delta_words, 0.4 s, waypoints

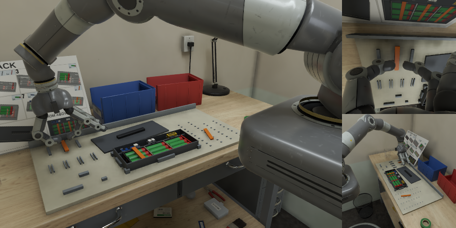R -339 395 716, 10 99 6, 84 -12 53, 16, tips 0 -20 158, 30 123 159, 0 19 160, -30 122 159. Base. Camera 436, 0 39 92, 100 -1 0

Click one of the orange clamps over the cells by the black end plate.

R down 4 tipleft 1t500500500i500502498m500499500r500503497 B500500500
